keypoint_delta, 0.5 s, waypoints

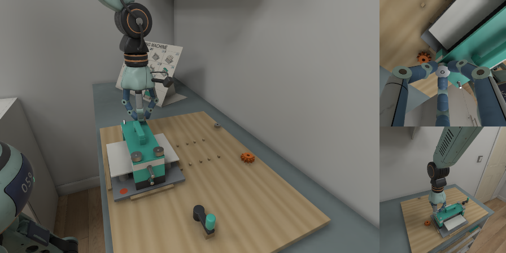R -136 267 531, -1 100 -1, -75 -1 -67, 19, tips 0 -18 146, 15 9 147, -15 8 146. Base. Camera 1237, 1 49 87, 100 -3 0

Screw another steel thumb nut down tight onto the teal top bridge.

R500498500501501513500501489t500495500i505503501m495503500 B500500500
